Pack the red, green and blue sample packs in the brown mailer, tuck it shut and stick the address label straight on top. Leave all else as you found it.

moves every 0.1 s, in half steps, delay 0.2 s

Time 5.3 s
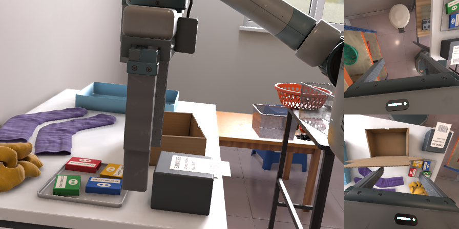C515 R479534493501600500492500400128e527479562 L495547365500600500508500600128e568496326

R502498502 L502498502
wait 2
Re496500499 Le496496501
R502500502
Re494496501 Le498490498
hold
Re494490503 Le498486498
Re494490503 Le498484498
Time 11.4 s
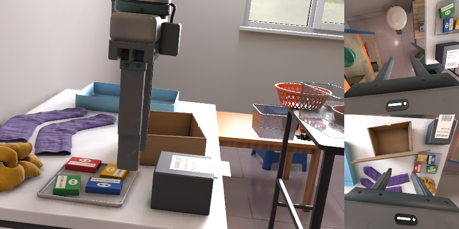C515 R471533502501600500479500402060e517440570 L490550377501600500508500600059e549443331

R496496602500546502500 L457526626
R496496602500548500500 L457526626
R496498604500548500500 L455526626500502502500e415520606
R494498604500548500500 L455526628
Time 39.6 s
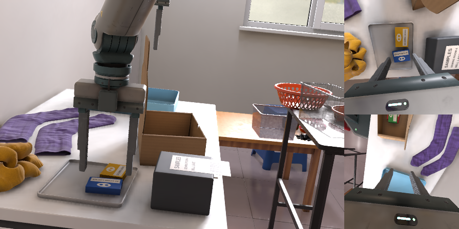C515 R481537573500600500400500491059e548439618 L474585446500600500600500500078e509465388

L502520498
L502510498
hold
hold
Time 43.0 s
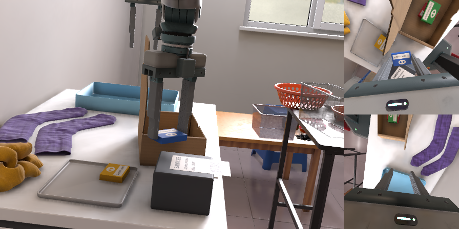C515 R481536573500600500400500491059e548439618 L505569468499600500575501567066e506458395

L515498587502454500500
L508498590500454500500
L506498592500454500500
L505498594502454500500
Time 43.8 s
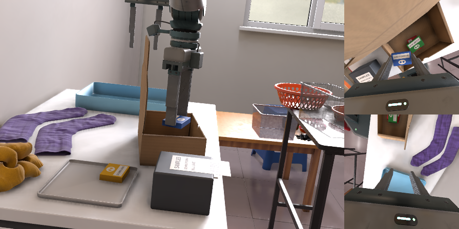C515 R481537573500600500400500491059e548439618 L508569499500600500529500596066e505466421

L504544576502462500500
L502566550502474502500
L502576526
L501568506
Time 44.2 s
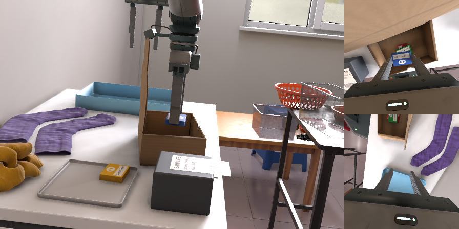C515 R481537574500600500400500491059e548439618 L508575513501600500506500600066e507473435

L502550500
L501528496
hold
L502502498
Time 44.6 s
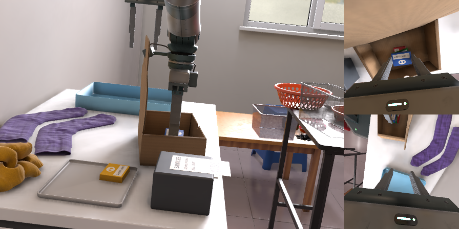C515 R481536573500600500400500491059e548439618 L508585514500600501504499600066e510480437

hold
hold
L502500498500500500511
hold
hold
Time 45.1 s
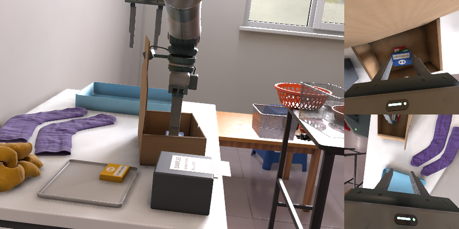C515 R481536573500600500400500491059e548439618 L508586514500600501505499600072e510481437

hold
R503496495 L502486498e497488505
R503494491 L502466498500502500500
R502494488 L502438498500510500500
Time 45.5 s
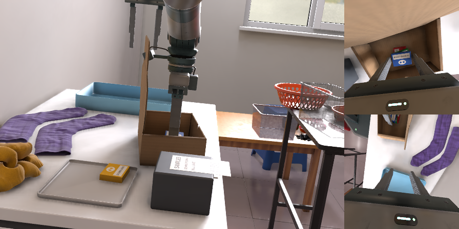C515 R481537573500600500400500491059e548439618 L508586514500600500505500600077e510481437

R501494484 L501412496500524500500
R503494481 L502402488500536500500
R503494479 L504408473500542500500e479432471
R504494475 L504422461500544500500e482438462
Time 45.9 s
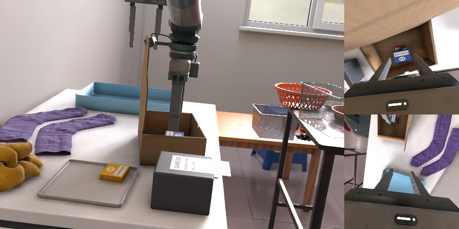C515 R481536572500600500400500491059e547439617 L508576513500600501512500599077e508475436

R504494473 L504438449498546500500e485446454
R503496469 L503446443498546500500e487450453
R503500467 L505452441498546500500
R505502467 L505452441500546498500
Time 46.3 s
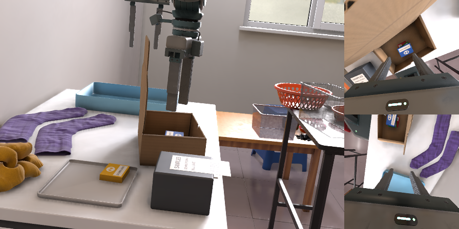C515 R481535567500600500400500491059e546438616 L508562506499600501541500591077e504461427

R505504467 L505452439500546498500
R505504467 L503452439500546498500
R505506467 L503452439500546500500
R505506467 L503454441498544500500
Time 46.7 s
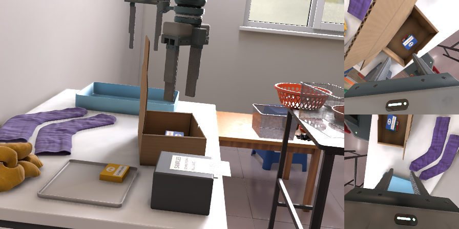C515 R482536562500600500400500491059e543439613 L509554496500600501564500577077e503454417

R505508467 L505454441498544500500
R503508469e486510486 L503454441498544500500e504456447
R504508471e481502481 L499454441500546500500e507456442
R504506473 L487460443500546500500
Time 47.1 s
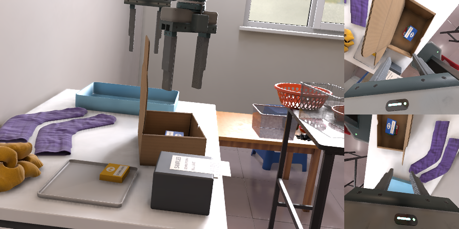C515 R482538557500600500400500491059e542439612 L509547488499600500580500560077e503449410

R504504475 L470468448500546498500
R505504479 L444478454498546500500
R503504483 L421488464498546500500
R502504488 L414496471500542500500
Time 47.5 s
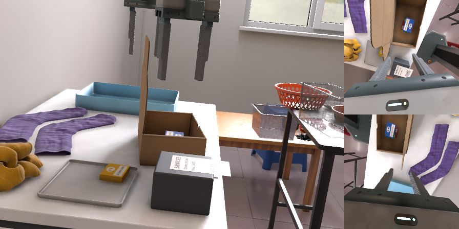C515 R483539553500600500400500491059e539439609 L505540478500600501594500533077e505441398

R502502490 L424498477500534500500
R503500491 L445498484500524500500
L472498490
R503498495
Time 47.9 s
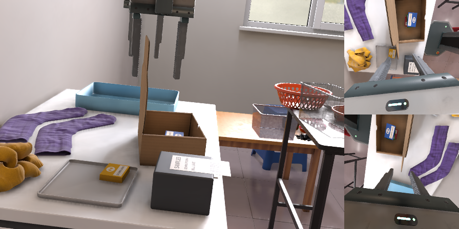C515 R483540551500600500400500491059e538440608 L492540473500600501599499512077e506441395

hold
hold
hold
R502522498500500500460 L502522500500500502460e498510510
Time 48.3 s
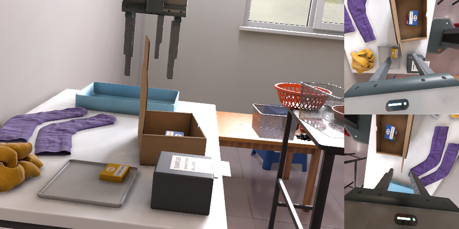C515 R483540551500600500400500491059e538440608 L490540473500600500600500510077e506441395

R501544496 L502546500500502502460
R501562496 L500564500500502500464
R501560496 L500562500
R501542496 L500542500
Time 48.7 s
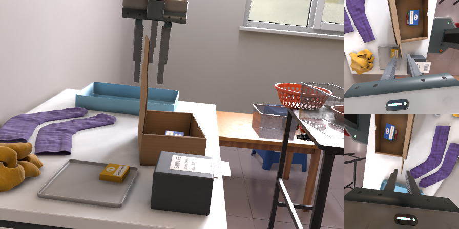C515 R483546550500600500400500491019e537444607 L490546473500600500600500509020e505445396

hold
L504504497500500502500
L504498497
hold
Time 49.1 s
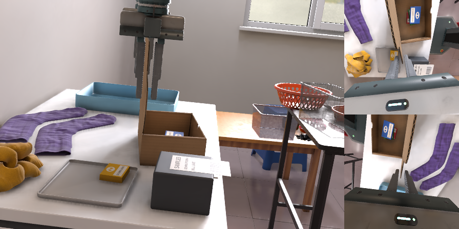C515 R482552550500600500400500491019e536447606 L490552473500600500600500509020e505448397

R502498500
R502498500500500500497 L500498498500500500497
R502498500
R502498500500500500497 L502498498500500500497
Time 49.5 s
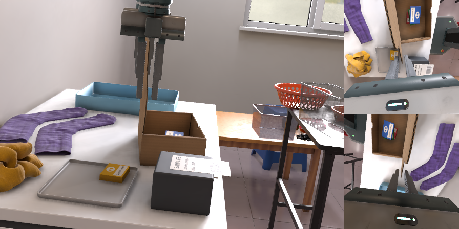C515 R483552550500600500400500491016e536447606 L490552473500600500600500509019e505448397

L504498499500500500497
R502498498500500502497 L504498499500500500497
L502498500500500500497
R504498497500500500497 L502498498500500500497
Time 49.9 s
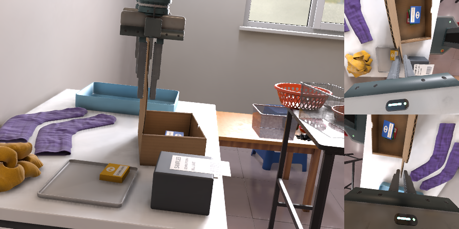C515 R483552550500600499400500491010e536447606 L490552473500600500600500509013e505448397

L502498498500500500497
R502496500500500500497
L502498498500500502497
hold
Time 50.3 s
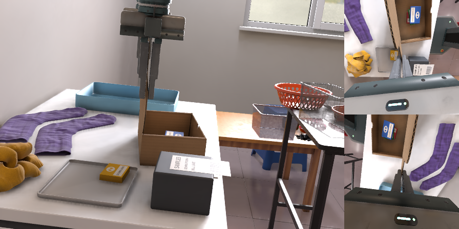C515 R483552550500600499400500491002e536447606 L490552473500600500600500509007e505448397

hold
R506498499500506500500 L506498499500494500500
R510498498502516502506 L510498498500484500500
R516498500502528502500 L516498500498472502500
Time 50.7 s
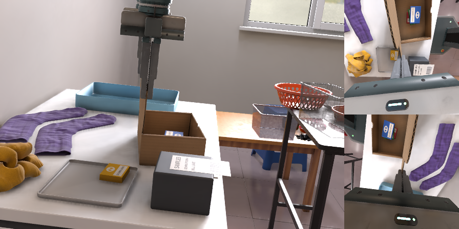C515 R483552550500600499400499491002e536447606 L490552473499600500600501509002e505448397

R522498499502538502500 L523498503498462502500
R526498498505544503500e500494500 L525500504496456503500e497502519
R528498496505546503500e495494497 L527500506496452503500e497502519
R527500494504548501500 L527500506496452501500e496498525
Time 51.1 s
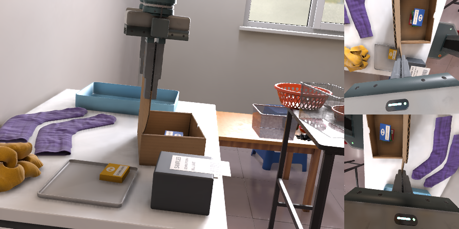C515 R485552550498600500401498510002e538447608 L493552474498600500596502529002e505449397

R527500492504548501500 L526500508496452501500e497508519
R527500490504548501500 L524500508496452501500e496506525
R525500490504548501500 L524500510496452501500
R526500488504548501500 L524502512496452501500
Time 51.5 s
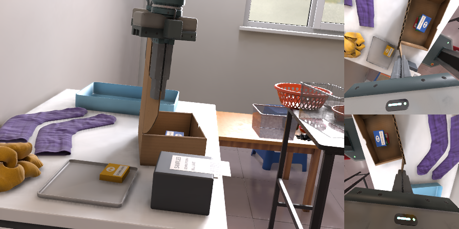C515 R490552550497600501407497538002e539446609 L497552475498600498584503554002e505449399

R528502487506548501500e488500488 L526504514494452501500
R530504485507548503500 L529506516492452503500
R532506485509548503506 L531508515492452503500
R534510485507548503500 L531510517492452501500
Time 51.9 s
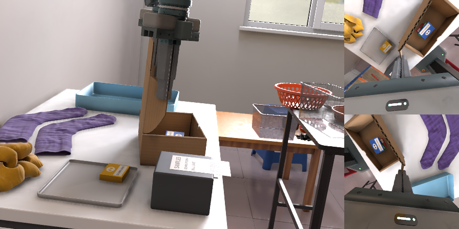C515 R493552548496600503420495559002e539447609 L500552477497600496568505573002e504449401

R534512483506548501500 L531512519494452501500
R531512481504548499500 L529514520496452499500
R531514481502546498500 L530514522498452500500
R529514479500546498500 L528516522502452500500
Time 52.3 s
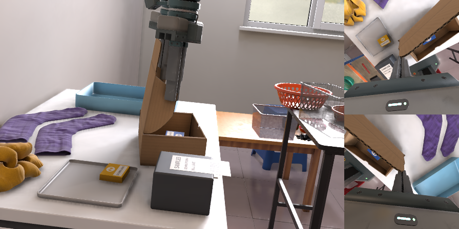C515 R499554546495600507443491582002e538448608 L505554480497600492541509591002e504452408

R529516477496546499500e495518493 L528518522504454499500
R527516478492546501500 L524518523508454501500
R525516476488544504500 L522518523511456504500
R523518476485542508500 L520518523513458508500
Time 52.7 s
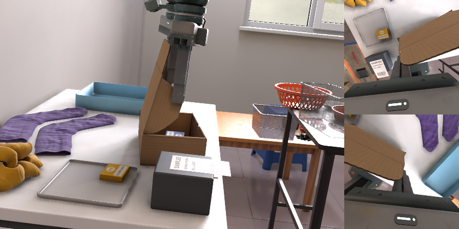C515 R502555543496600506464493593002e538451608 L508555484496600493517507598002e504455410

R521518477483542511500 L518518524514458512500
R521524481484534517500 L519524519513466518500e504532510
R524532488488520526500 L522532513507480529500e503532532
R527540494491506536500 L525540506502492538500
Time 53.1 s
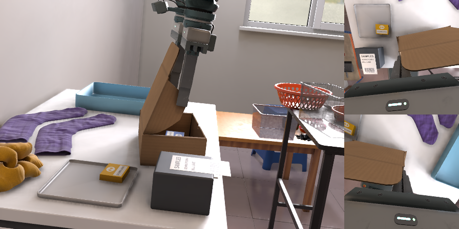C515 R506558540487599499492500600002e543456612 L510558488488599499489499599002e504460411

R528544498494500541500 L525544504499500543500
R524542496496498539500e544570522 L523542505498502539500
R519536495497500533500e537562515 L519536503497502533500
R513524494497498523500e525544506 L514526502499502522500
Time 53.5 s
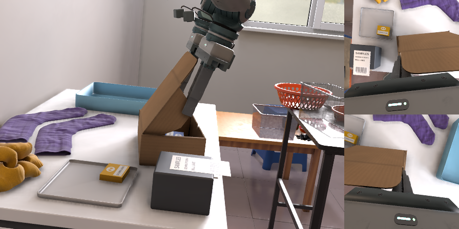C515 R509565540464593495495503600002e551467618 L514565489464593498486497599002e505468420

R511514494e512524500
L506506501500502502500
hold
R503502493500498498500
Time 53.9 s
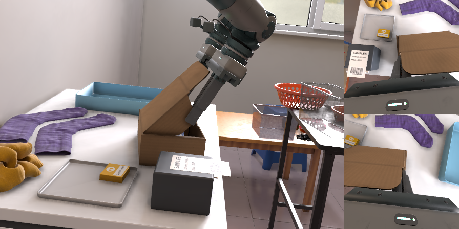C515 R510568540454589494495504600002e555473619 L515568489454589497486496599002e506473425

hold
R503502493500498498490 L504502501500502498540
L504502501500502498540
R503500495 L502500500500502498534
hold
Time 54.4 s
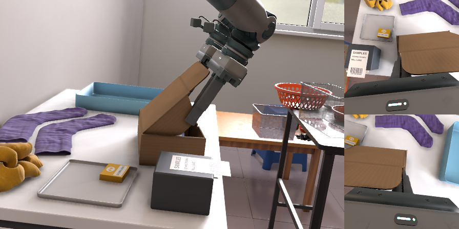C515 R510568540454589494495504600002e555473620 L515568489454589497486496599011e506473426

L503494495
L516476496
L529454489e494476501
L532448457500500498500e489466469
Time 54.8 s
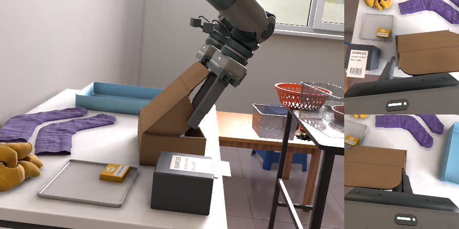C515 R510568539454589494495504600001e555473619 L516568489454589497487496599045e506473425

L526450423501500492500e487454427
L516444421501502480500
L509428444501504465500
L504414475499504458500
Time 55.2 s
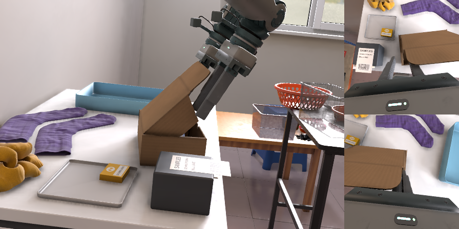C515 R510568539454589493494504600001e554473619 L520560482457590498487496599046e505466416

L501408496499504454500
L501404508501504451500e500406445
L501406522501504453500
L498424555502504463500
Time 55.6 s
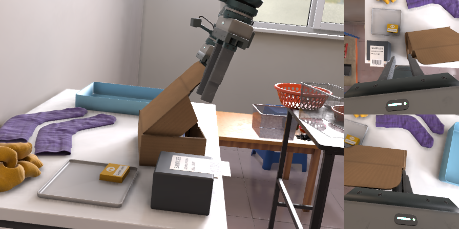C515 R510568539454589494494504600001e555473619 L521546477479598499489499599045e504450404

L496450592503504477500
L492474619
L493490627499500496500
L504506607e498514606
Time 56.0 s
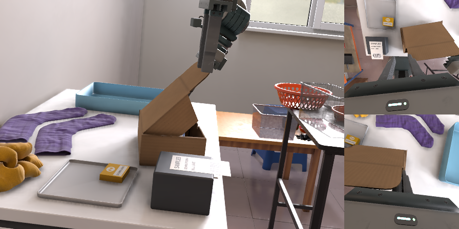C515 R510568539454589494494504600001e555473619 L520534487499600501491499600045e503443410

L520518576e501518583
R504502497 L533528543e502518554
Re500504500 L536530523e503524534
L528520510
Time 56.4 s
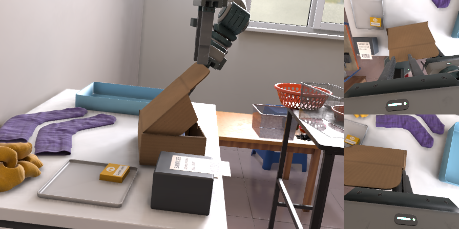C515 R510568539454589493494504600001e555473619 L520535505500600499491501600045e503446426

L515510504
hold
hold
hold
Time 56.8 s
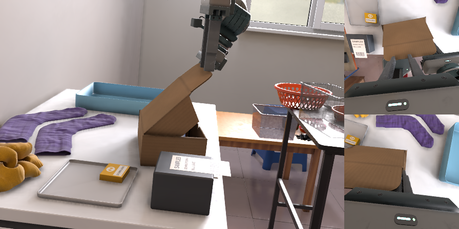C515 R511568539454588494494504600001e555474619 L524539507500600500491500600045e503448428

R502500498499500496540
R502500498499500496540
R502500498500500498540
R500496498502500498540
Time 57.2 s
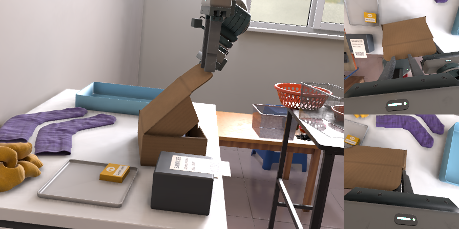C515 R511568539454589493494504600019e555474619 L524539507500600500491500600045e503448428

R502496498502500500540
R502496498502500500532
R502498498500500500500
hold
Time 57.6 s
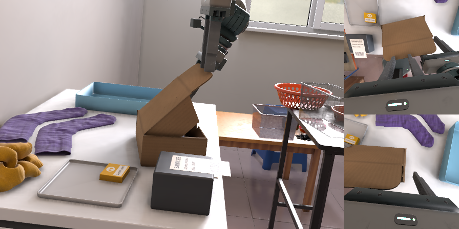C515 R511568539454589494494504600105e555474619 L524539507500600500491500600045e503448428

R504494499
R514476502
R526456508498498498500e515468520
R524450539493492497500e553444553
R513460573487482496500e593426577
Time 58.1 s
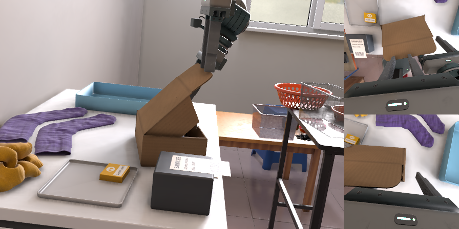C515 R511567539455589494494504600105e555473620 L524539507500600500491500600045e503448428

R500476603483476495500 L506502497501500504500
R491484609479472495500e627434575 L508504499499500508500
R471488587479470493500e589448549 L512508498500500510500
R452490556477470493500e531452519 L514510496500500512500
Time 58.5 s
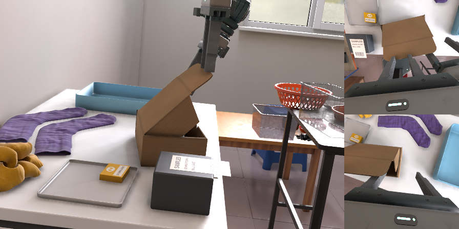C515 R513560552458589483484511598105e573460634 L524539507499600500491499600045e503448429

R432492519477472495500e472456492 L514512496500500514500
R420494490479474497500e435466474 L513512494499498516500
R417496472483476497500e426488467 L514512496499498516500
R415500459483474497500e429528462 L516514498499498516500
